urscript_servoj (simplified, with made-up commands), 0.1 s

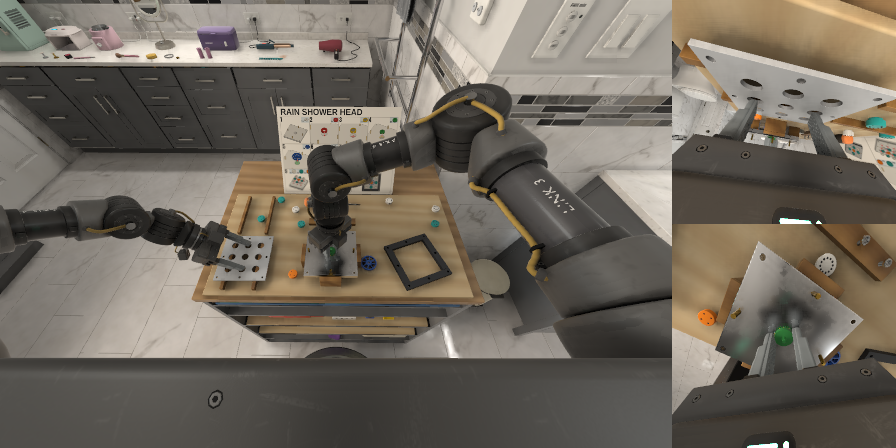R joints 92 -4 -111 95 -68 0 145, 442 15 75, 0 0 -100, 70 -71 0, 24. L joints 82 61 -121 103 -24 23 -138, 439 279 45, 0 -71 -70, 100 0 0, 72. Torso joints 820. Base. Head 0 54. Camera 123 1 646, 58 0 -81, 0 -100 0
right: servoj([1.6039, -0.0733, -1.9439, 1.6644, -1.1933, -0.0037, 2.5244])
right: rq_move(198)
left: servoj([1.4271, 1.0627, -2.1065, 1.7967, -0.4247, 0.4053, -2.4010])
left: rq_move(88)
set_torso([0.820])
set_base([0.000, 0.000, 0.0000])
set_head([0.0010, 0.9493])

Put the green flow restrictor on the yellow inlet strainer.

right: servoj([1.5990, -0.0749, -1.9463, 1.6617, -1.1914, -0.0074, 2.5230])
right: rq_move(207)
left: servoj([1.4191, 1.0592, -2.1068, 1.7932, -0.4191, 0.4015, -2.4031])
set_base([0.000, 0.000, -0.0003])
